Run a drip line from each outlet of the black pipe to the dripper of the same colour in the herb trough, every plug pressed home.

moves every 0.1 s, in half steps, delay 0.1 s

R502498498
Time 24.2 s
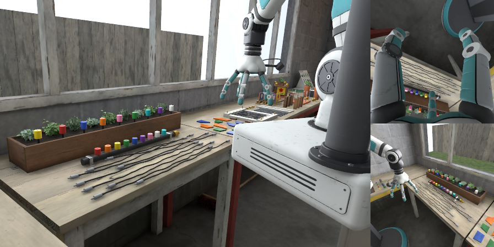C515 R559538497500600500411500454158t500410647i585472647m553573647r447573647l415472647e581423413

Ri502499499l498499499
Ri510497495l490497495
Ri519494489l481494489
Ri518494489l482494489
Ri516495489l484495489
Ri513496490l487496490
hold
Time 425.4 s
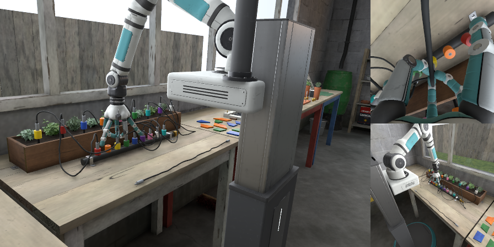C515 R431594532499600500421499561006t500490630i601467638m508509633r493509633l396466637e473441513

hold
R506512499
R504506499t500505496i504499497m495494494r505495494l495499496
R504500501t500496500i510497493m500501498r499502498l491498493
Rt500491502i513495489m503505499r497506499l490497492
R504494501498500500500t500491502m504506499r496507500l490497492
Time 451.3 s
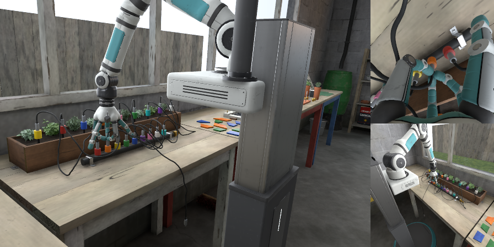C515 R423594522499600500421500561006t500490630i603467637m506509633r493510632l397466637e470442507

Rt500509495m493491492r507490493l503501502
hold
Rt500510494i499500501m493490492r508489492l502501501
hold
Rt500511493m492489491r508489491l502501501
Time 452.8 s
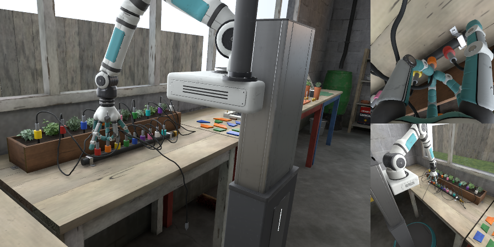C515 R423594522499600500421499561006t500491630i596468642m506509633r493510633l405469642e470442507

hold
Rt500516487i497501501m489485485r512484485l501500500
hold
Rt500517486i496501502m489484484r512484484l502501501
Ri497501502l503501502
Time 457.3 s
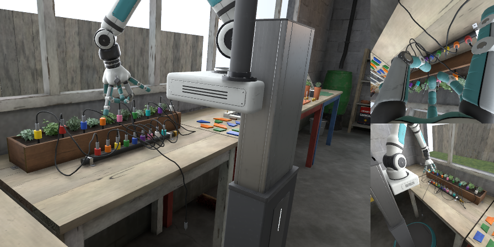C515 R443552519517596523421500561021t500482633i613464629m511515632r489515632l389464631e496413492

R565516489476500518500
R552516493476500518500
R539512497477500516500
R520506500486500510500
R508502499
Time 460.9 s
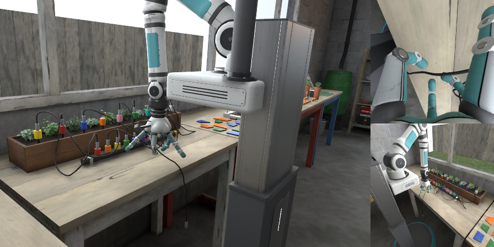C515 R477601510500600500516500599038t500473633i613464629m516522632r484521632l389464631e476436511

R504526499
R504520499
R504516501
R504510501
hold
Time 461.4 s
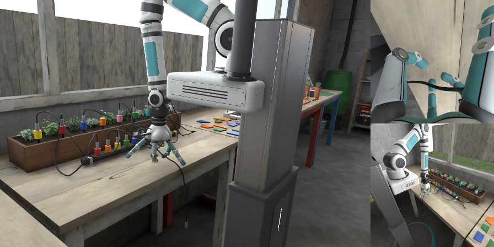C515 R478608510500600500517500599038t500473633i613464629m516522632r484521632l389464631e471443513

hold
hold
Rt500504500m498498500r502498500l498499498
R502498500t500506500m497496500r503496500
hold
Rt500504500m497496500r503496500l499500499
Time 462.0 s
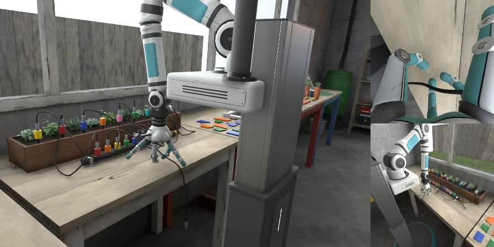C515 R478608510500600500517500599032t500477633i613464629m514519633r486519633l388463630e471444513

Rt500504500m497496500r503496500
Rt500504500m497496500r503496500
Rt500504500m497496500r503496500
Rt500505500m497496500r503496500
Rt500505500m497496500r503496500
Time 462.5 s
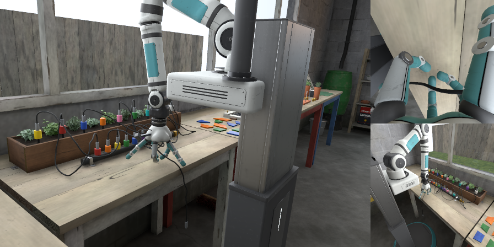C515 R478608510500600500517500599019t500483632i613464629m510514633r490514633l389464631e471444513

Rt500505500m497496500r503496500
Rt500505500m497496500r503496500
Rt500505500m497496500r503496500
Rt500505500m497496500r503496500
Rt500505500m496496500r504496500
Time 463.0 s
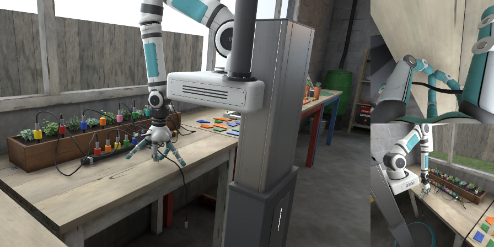C515 R478608510500600500517500599005t500491633i613464629m507509633r493509633l389464631e471444513

Rt500505500m495495501r505495501
Rt500501499i499500501m497498498r503498498
R502496500t500504497i496501503m495496495r505496495l501500500
Rt500503498i494502505m496497496r505497496l502501502
Ri494502505l503501503
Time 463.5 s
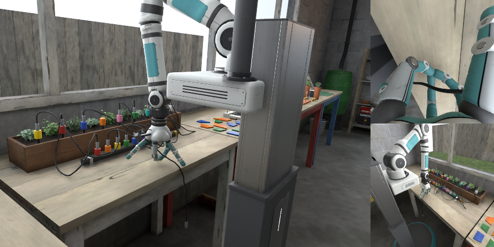C515 R478608510500600500517500599000t500494632i611464631m506506634r493505634l390464632e471444513

Ri495501504
R502496500t500503498i495501504l501500501
Ri495501504
R504496501l501500501
hold
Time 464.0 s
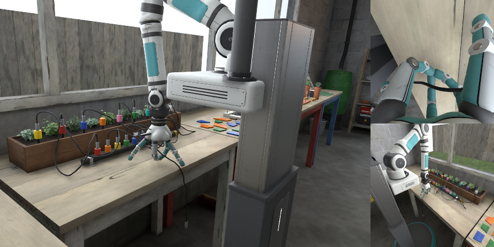C515 R478608510500600500517500599000t500494633i604466637m506506635r494505635l393465634e472443513

R502496500i499501501
Rr504497497
hold
R502496500
R502490500
R504482503
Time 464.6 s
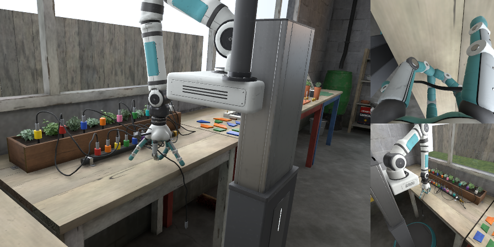C515 R478607510500600500517500599000t500494633i602467638m506506635r494505635l393465635e472443513

R503472507
R502460511m497497497
R502448513t500502498
R501442514500500502500t500503497m496496496r504497496
R501450514t500505496i498500501m494495495r505495495l502501501
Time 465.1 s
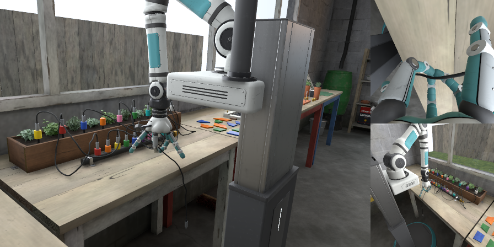C515 R478598512500600500517500599000t500494633i602467638m507506635r494505635l393465635e478434512

R502466513t500506495i496501502m493494494r506495494l504501503
R502476511500500498500i495502503l505502503
R504480509i493502504l506502504
R505480507498498498500i493502504l506502504
R505478507i493502504l507502504
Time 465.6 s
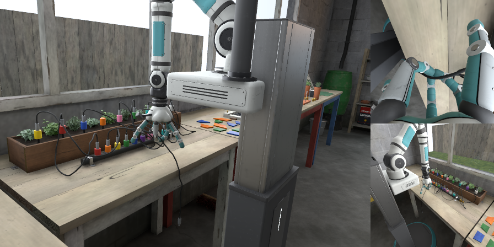C515 R478589515500600500517500599000t500495633i597469641m506505634r493505634l399467638e486425511

R504470511498498500500i495502503l507502504
R507458519500496502500i496501502l506502504
R509448526500494502500l506502503
R511444528500494502500
R513446531500494500500l502501501
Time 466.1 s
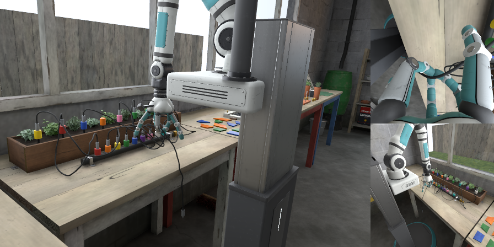C515 R479580519500600500514500599000t500495633i590471645m506505634r493505634l407470644e496418509

R514448533500494500500l502501501
R516450535500492500500
R518452536500492500500
R519452538500494500500
R521454540500494500500
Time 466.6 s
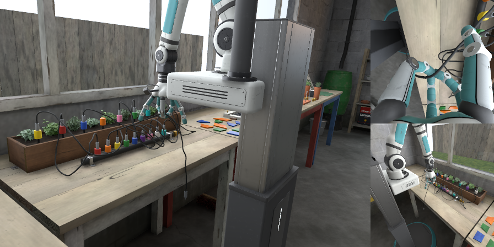C515 R481567528500600499507501600000t500495633i589471645m506505634r493505634l411471645e511409505

R523458543500492500500
R524462545502492500500
R524466547502494500500
R526468547500494500500
R526472545500494498500
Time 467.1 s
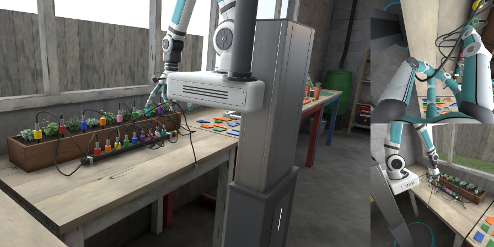C515 R487556539499600500501500600000t500495633i589471645m506505634r493505634l411471645e522405503

R523476541500494498500
R517484530500494500500
hold
hold
hold
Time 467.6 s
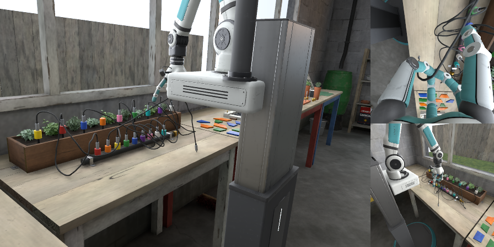C515 R491551548499600499496501600000t500494633i589471645m506505634r493505634l411471645e526404503

hold
hold
hold
hold
hold
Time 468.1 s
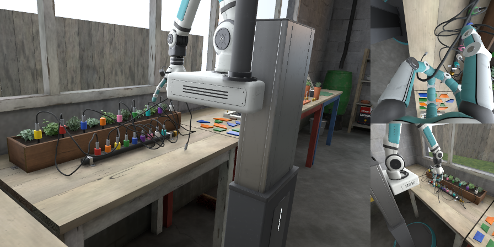C515 R491551548500600500496500600000t500495633i589471645m506505634r494505634l411471645e526404503

hold
hold
hold
hold
hold
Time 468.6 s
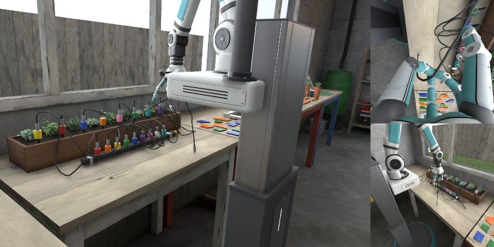C515 R491551548500600500496500600000t500495633i589471645m506505634r494505634l411471645e526404503

hold
R510500512500494500500
R516504523500488500500
R524510535500484500500
R531512544500484500500
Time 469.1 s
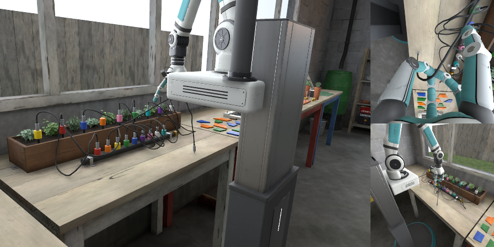C515 R492552550500600499492500600000t500494633i589471645m506505634r494505634l411471645e525405504

R533512551502484500500
R533514551502484500500
R533516551500484500500
R536520549500484500500
R536524549502484500500
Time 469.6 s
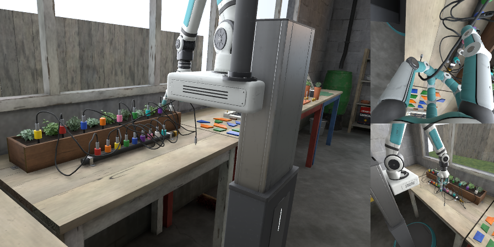C515 R500556563500600499477501597000t500494633i589471645m506505634r494505634l411471645e525408514

R534526547502484500500
R533530543500486500500
R533532541500486500500
R534536539502484498500
R534538535502484498500
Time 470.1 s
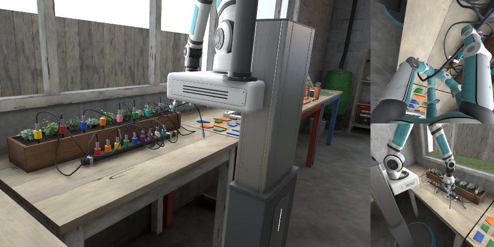C515 R509564575499600499463501593000t500495633i589471645m506505634r494505634l411471645e526414526

R533540532500484500500
R533540532500484500500
R533542530502486500500
R531544528502486500500
R530546528
